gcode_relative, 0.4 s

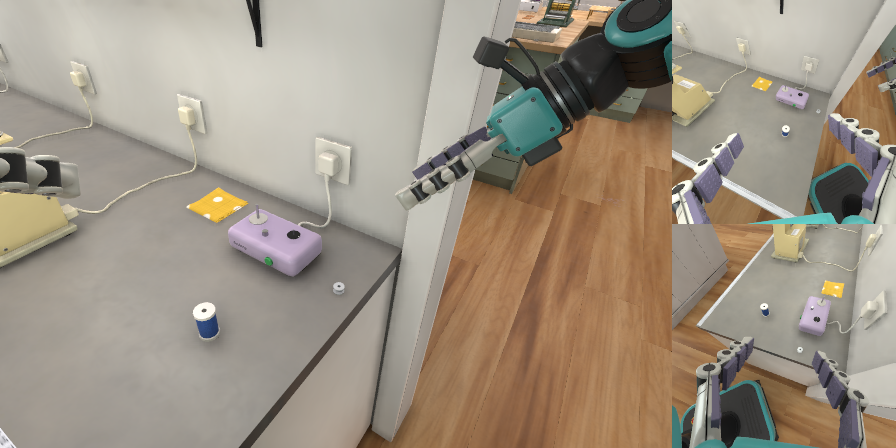R 466 59 1002, 29 65 -70, 82 -55 -18, 87. L 367 442 1084, 73 -35 -58, -26 -94 24, 116. Camera 75 251 1246, 79 -18 -59, -20 -98 3

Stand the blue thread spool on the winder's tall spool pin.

T1 G91 G1 X9.0 Y82.2 Z-43.7 A-6.1 B0.5 C2.1 S68.7
T2 G91 G1 X-0.1 Y0.1 Z0.0
